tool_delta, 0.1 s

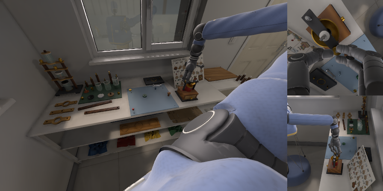R 364 448 705, -1 100 0, -54 0 -84, 4, tips 0 -15 159, 15 11 159, -15 11 159. Base. Camera 629, 0 66 75, 100 0 0

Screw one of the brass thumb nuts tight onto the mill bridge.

R499501501500501518502t500501499i500504503m500503503 B500500500
